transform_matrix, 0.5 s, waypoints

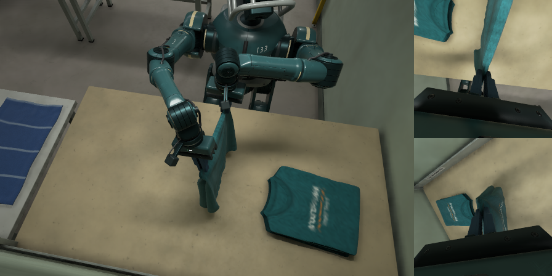R 619 -54 1172, 19 29 -94, -9 -95 -31, 6. L 401 -26 1172, 1 5 -100, -9 -99 -5, 7. Base. Camera 925 18 1934, -47 -9 -88, -21 98 1
right matrix: 0.977 -0.092 0.194 0.619 -0.146 -0.947 0.287 -0.054 0.157 -0.308 -0.938 1.172; gripper: 0.006
left matrix: 0.996 -0.089 0.012 0.401 -0.089 -0.995 0.045 -0.026 0.008 -0.046 -0.999 1.172; gripper: 0.007
base: 0.000 0.000 0.000

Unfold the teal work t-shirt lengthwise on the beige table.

right matrix: 0.976 -0.092 0.195 0.619 -0.147 -0.947 0.287 -0.054 0.158 -0.309 -0.938 1.172; gripper: 0.000
left matrix: 0.996 -0.090 0.011 0.400 -0.090 -0.995 0.044 -0.026 0.007 -0.045 -0.999 1.173; gripper: 0.000
base: 0.003 0.020 0.001
